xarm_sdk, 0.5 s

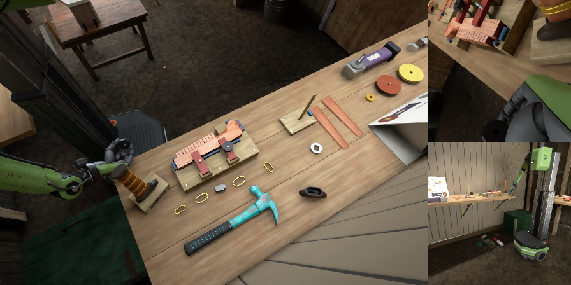R 181 -372 902, 28 93 -25, 69 -38 -62, 17, tips 15 24 124, 15 69 125, 7 44 63, -10 42 56. Base. Camera 400 -778 1623, 10 42 -90, 97 -25 -1
arm.set_servo_cartesian([181.3, -372.3, 901.8, -111.9, -48.3, -0.1])
arm.set_gripper_position(151)
arm.move_thumb(15.3, 24.5, 123.9)
arm.move_index(15.4, 68.8, 125.2)
arm.move_middle(6.6, 44.3, 63.4)
arm.move_ring(-10.0, 42.1, 56.1)
base.move(0.0, 0.0, 0.0)

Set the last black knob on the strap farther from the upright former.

arm.set_servo_cartesian([261.1, -343.7, 901.4, -124.4, -46.3, 5.6])
arm.set_gripper_position(15)
arm.move_thumb(17.2, 43.8, 118.7)
arm.move_index(18.0, 49.3, 119.7)
arm.move_ring(-9.9, 42.1, 56.0)
